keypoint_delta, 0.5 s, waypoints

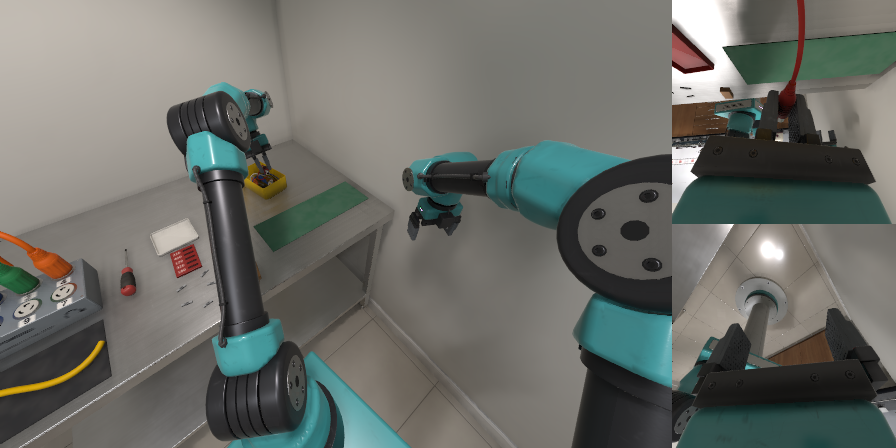R 259 500 462, 0 100 0, 99 0 16, 94. L -248 482 743, 33 88 -33, 88 -16 46, 17. Camera 650, 0 72 70, 100 0 0

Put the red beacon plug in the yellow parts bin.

R500500500 L493573571437520494462509515
